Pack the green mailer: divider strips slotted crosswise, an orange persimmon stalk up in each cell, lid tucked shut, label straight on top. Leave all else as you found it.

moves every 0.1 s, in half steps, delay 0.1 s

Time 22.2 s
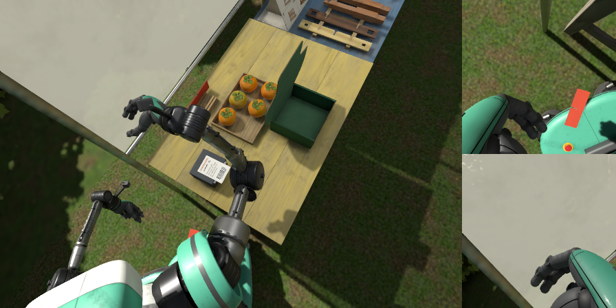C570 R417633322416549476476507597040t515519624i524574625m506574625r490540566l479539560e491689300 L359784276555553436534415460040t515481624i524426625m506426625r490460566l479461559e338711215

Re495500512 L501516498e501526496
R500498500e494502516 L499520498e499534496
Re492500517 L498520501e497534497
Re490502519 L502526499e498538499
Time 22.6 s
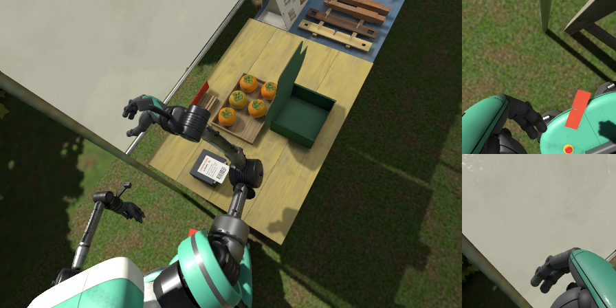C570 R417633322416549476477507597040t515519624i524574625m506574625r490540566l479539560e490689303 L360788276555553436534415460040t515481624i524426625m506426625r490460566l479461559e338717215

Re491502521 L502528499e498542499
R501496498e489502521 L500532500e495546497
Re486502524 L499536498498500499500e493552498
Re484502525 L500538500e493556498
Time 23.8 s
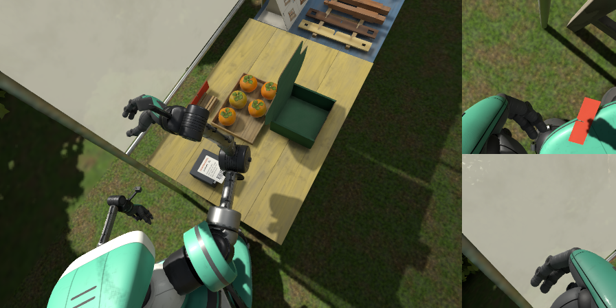C570 R417633322416550476477507597040t515519624i524574625m506574625r490540566l479539560e481691316 L360813276556552436534415460040t515481624i524426625m506426625r490460566l479461559e335749213

Re479502516 L499544498e493562498
R499498498e479502514 L500540500e491562498
Re478502512 L500540500e492562500
Re486502508 L500540500e494562500
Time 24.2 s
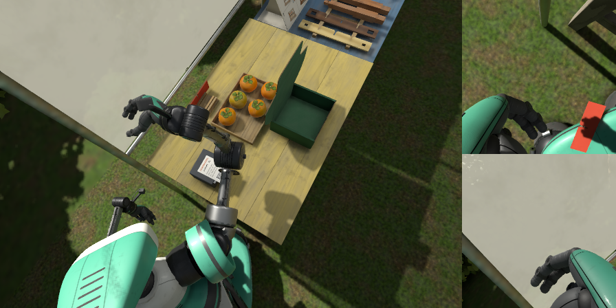C570 R417633322417550476477507597040t515519624i524574625m506574625r490540566l479539560e477691319 L360823276556552436534415460040t515481624i524426625m506426625r490460566l479461559e334762212

Re493502506 L500538500e494562500
R502500499e497502503 L500536500e494562500
Re496504501 L500532500e492562500
Re493504498 L500530500e492562500
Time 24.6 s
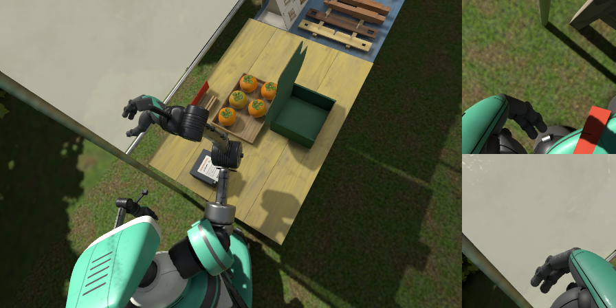C570 R417633322417550476477507597040t515519624i524574625m506574625r490540566l479539560e474691320 L360831276556552436534415460040t515481624i524426625m506426625r490460566l479461559e332775212

R499500498e493504498 L500528500e494556502
R499500498e495504497 L501524502e497546503
R499500498e497504497 L501518502e499534502
Re499504498 L500516500e501528502
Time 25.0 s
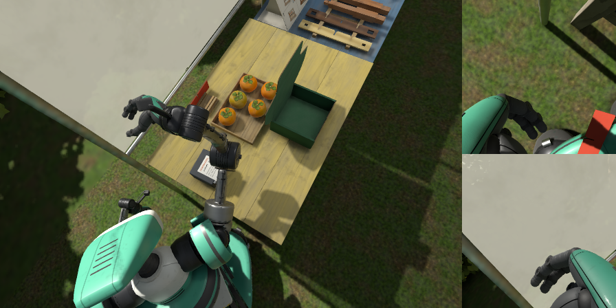C570 R417633322416550476477507597040t515519624i524574625m506574625r490540566l479539560e473691319 L360836276556553436534415460040t515481624i524426625m506426625r490460566l479461559e331787212

R500502500 L500512500e502522501
L502508499e504518501
L502504499e504510499
Le504504499
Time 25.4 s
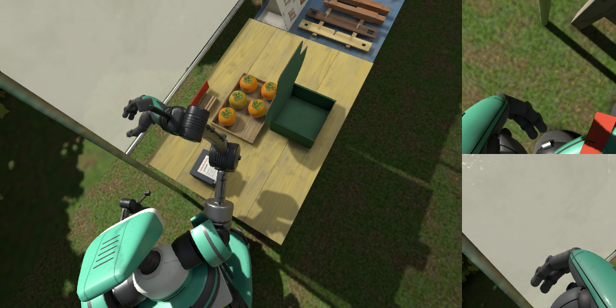C570 R417633322416549476477507597040t515519624i524574625m506574625r490540566l479539560e472692319 L360838276556552436534415460040t515481624i524426625m506426625r490460566l479461559e331792212

hold
hold
hold
L521528501498504499500
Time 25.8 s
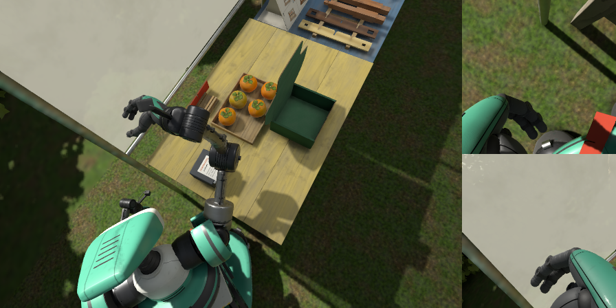C570 R417633322416549476477507597040t515519624i524574625m506574625r490540566l479539560e472692319 L360838276556552436534415460040t515481624i524426625m506426625r490460566l479461559e332792212

L544556501495508497500
L561574503495510495500
L565578504495512495500
L569580503493512496500e537504540
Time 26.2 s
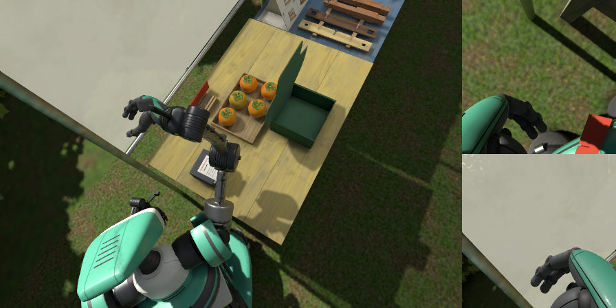C570 R417633322416549476477507597040t515519624i524574625m506574625r490540566l479539560e472692319 L369850277553549431529413461040t515481624i524426625m506426625r490460566l479461559e336793215

L569580503493510498500e533498547
L567580503495510497500e542496549
L565578502495510495500
L553570498497508497500
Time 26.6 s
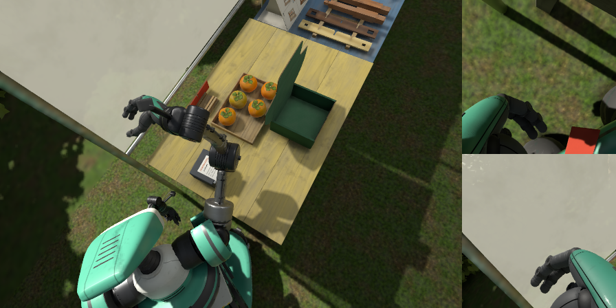C570 R417633322416549476477507597040t515519624i524574625m506574625r490540566l479539560e472692319 L383866277548543424523410464040t515481624i524426625m506426625r490460566l479461559e345793225

L538558494498504499500
L524550488500502500500
L516544483e512494515
L512540482e504494514
